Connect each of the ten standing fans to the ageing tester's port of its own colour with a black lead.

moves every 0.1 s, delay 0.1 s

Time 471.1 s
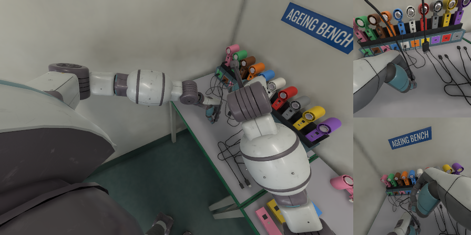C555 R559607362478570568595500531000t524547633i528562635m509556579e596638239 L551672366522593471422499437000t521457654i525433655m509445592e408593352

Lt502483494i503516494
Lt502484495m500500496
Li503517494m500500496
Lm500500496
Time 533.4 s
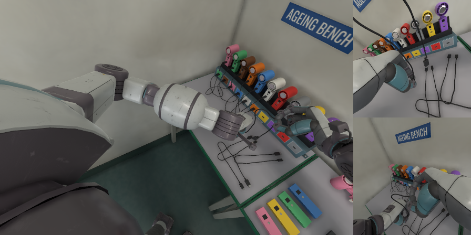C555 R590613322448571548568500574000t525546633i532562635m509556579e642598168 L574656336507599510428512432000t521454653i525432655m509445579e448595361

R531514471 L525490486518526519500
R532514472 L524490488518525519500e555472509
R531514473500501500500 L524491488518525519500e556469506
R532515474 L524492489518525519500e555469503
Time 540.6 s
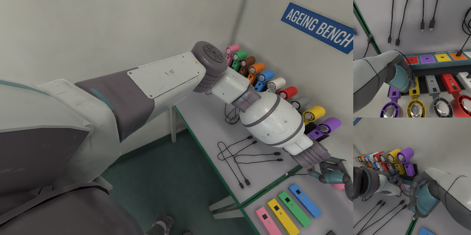C555 R638659302452571552573500568000t525546633i532562635m509556579e642581148 L640653341559509581487403520000t521453653i525433655m509444579e519574348

L504500503502500501500e506495498
L504499503494500497500e495497505
L504499504498500499500
L503501505506500503500
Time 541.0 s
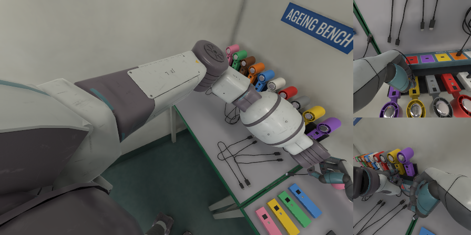C555 R638659302452571552573500568000t525546633i532562635m509556579e642581149 L640653342558509581487403520000t521453653i525434655m509444579e520573349

L503501503502500501500
L504499503494500497500
L503499504498500499500
L503501504506500503500
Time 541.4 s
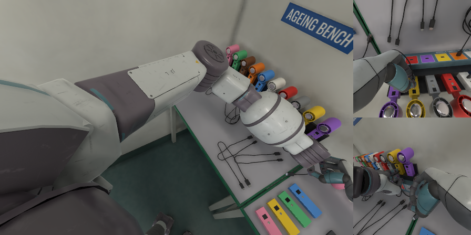C555 R638659302452571552573500568000t525546633i532562635m509556579e642581149 L640653342558509581487403520000t521453653i525434655m509444579e520574349

L504501504502500501500
L504499503495500497500
L504499504498500499500
L504501505506500503500
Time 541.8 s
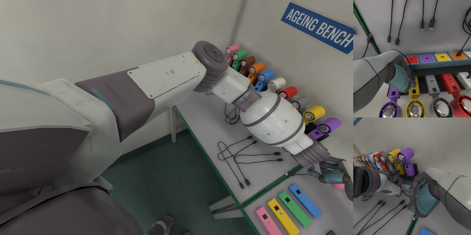C555 R638659302452571552573500568000t525546633i532562635m509556579e642581149 L640653342558509581487403520000t521453653i525434655m509444579e520574349

L504500504502500501500
L505499504495500497500
L504499505498500499500
L504501505506500503500
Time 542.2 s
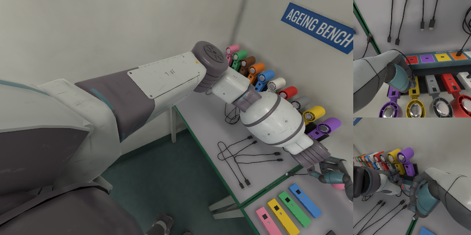C555 R638659302452571552573500568000t525546633i532562635m509556579e642581149 L640654342558509581488403519000t521453653i525434655m509444579e520574349

L505501505502500501500
L505499504494500497500
L505499505498500499500
L505501506506500503500e512495494
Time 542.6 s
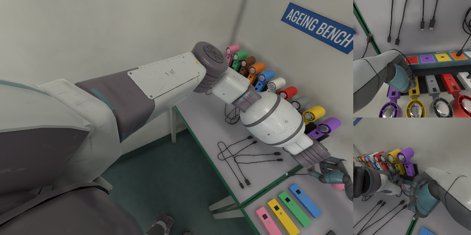C555 R638659302452571552573500568000t525546633i532562635m509556579e642581149 L640653342558509581487403521000t521454653i525434655m509444579e520574349

L505501505502500501500
L506499505494500497500
L505498506495500498500
L505500505502500501500
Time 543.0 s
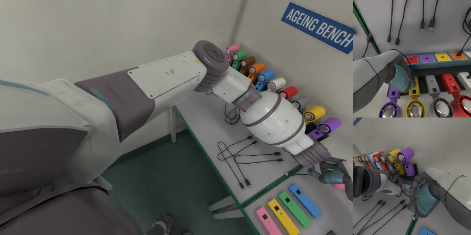C555 R638658302452571552573500568000t525546633i532562635m509556579e642581148 L640653342558510581487403521000t521454653i525434655m509444579e520573349

L505500505
hold
hold
hold
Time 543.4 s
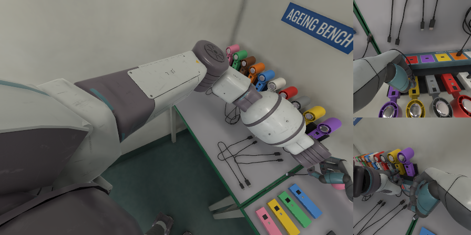C555 R638658302452571552573500568000t525546633i532562635m509556579e642581148 L640653342558508581489402518000t521454653i525434655m509444579e521573348

L503500504
L502500502
L501500501
L499500500
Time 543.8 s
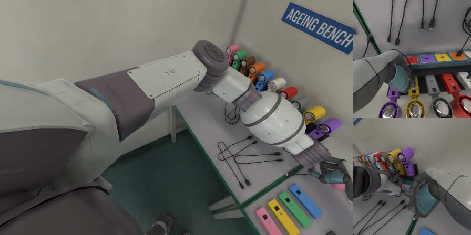C555 R638658302452571552573500568000t525546633i532562635m509556579e642581148 L640653341558508581489402518000t520453653i525434655m509444579e521573348

L498500499
L497500499
hold
L498500499
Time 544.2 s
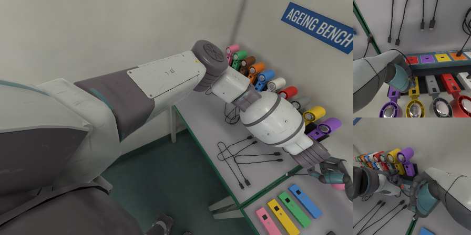C555 R638659301452571552573500568000t525546633i532562635m509556579e642581148 L639653341558508581489402518000t520454653i525434655m509444579e520573348

hold
hold
L500500500
L501500500t504476491i505524490
Lt501492498i501508498
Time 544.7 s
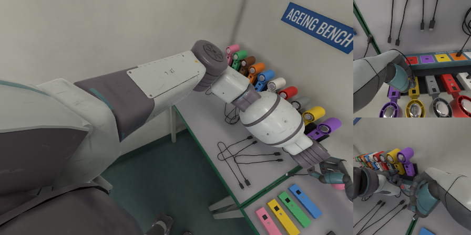C555 R638659301452571552573500568000t525546633i532562635m509556579e642581148 L639653341558508581489402518000t520454653i525434655m509444579e520573348

Lt500501500i500500499
Li500500499
Lt500500499i500500499
Lt500500499i500499500
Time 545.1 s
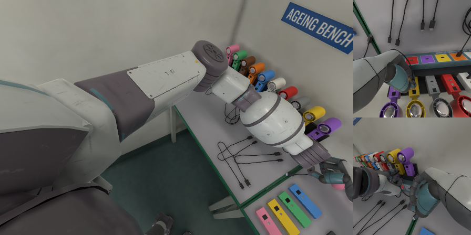C555 R638659301452571552573500568000t525546633i532562635m509556579e642581148 L639653341558508581489402518000t520456653i524431655m509444579e520573348

Lt501502500i500498500
Lt501506500i499492500m500502503
Lt501509500i498489499m500501504
Lt501507500i499491500m500501509
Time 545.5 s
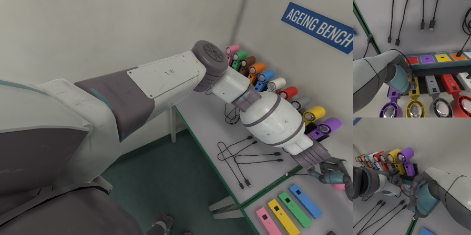C555 R638659301452571552573500568000t525546633i532562635m509556579e642581148 L639653341558508581489402518007t521462653i524424655m509445581e520573348

Lt501503500m500499506
Lm500500503
L499499499m500500503
L495496491m500500503
